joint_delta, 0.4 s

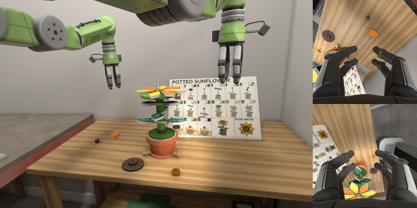R joints 13 -24 95 40 123 144 -70, 471 -284 321, 0 0 -100, -100 1 0, 49, tips 18 -33 147, 18 32 147, -18 32 146, -18 -32 147. L joints 4 3 69 34 49 -133 -89, 563 232 276, 0 0 -100, 70 72 0, 36, tips 18 26 147, 18 -26 146, -18 -26 146, -18 26 147. Torso joints 823. Base. Camera -121 -337 402, 86 44 -26, 44 -89 -7

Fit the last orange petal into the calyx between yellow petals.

R506503497498503498496500t500500500i500501500m500500500r500500500 L495500502499499499505500t500500500i500500500m500500500r500499500 B494526480
